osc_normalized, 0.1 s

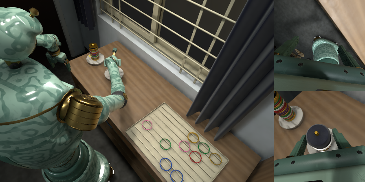R 659 16 128, 64 36 -68, 50 -87 0, 70. L 423 280 165, 1 0 -100, 17 -98 0, 110. Base. Camera -132 -501 980, 58 23 -78, 42 -90 5

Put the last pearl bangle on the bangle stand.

[0.001, 0.001, -0.005, 0.000, 0.000, 0.000, -0.48, 0.000, 0.000, 0.000, 0.000, 0.000, 0.000, -1.00, 0.000, 0.000, 0.000]
